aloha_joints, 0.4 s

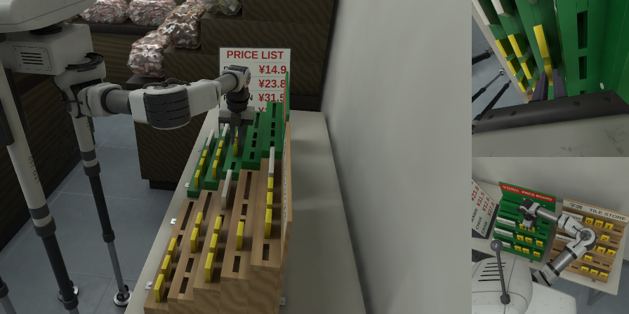R joints 38 103 -93 115 -80 82 -14, 659 150 175, 1 0 -100, 100 0 1, 11. Torso joints 685. Base. Camera 761 -900 783, -8 84 -54, 99 11 3
[0.662, 1.793, -1.625, 2.011, -1.397, 1.428, -0.242, 0.10, 0.685, 0.000, 0.000, 0.000]

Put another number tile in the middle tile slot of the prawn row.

[0.662, 1.792, -1.627, 2.011, -1.398, 1.427, -0.241, 0.20, 0.685, 0.000, 0.000, 0.000]
